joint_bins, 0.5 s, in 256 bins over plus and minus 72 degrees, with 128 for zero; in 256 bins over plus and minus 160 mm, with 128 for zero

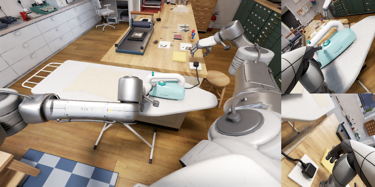R joints 42 77 -46 18 -44 71 66, 580 -817 972, 26 -27 -93, 73 68 0, 59, tips 12 13 134, 25 89 135, 6 88 135, -11 90 131. L joints 83 9 -86 112 35 -69 77, 435 -275 949, 5 -7 -100, -60 80 -9, 78, tips 11 -2 134, 29 -155 105, 5 -38 78, -10 -36 73. Torso joints 713. Camera 123 -47 1412, 59 -36 -72, -53 -85 0

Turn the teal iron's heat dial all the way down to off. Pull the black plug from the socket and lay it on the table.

116 128 134 137 132 121 124 145 128 128 128 128 128 128 128 128 128 128 128 128 129 118 128 116 128 129 127 192 128 128 128 128 128 128 128 128 128 128 128 128 128
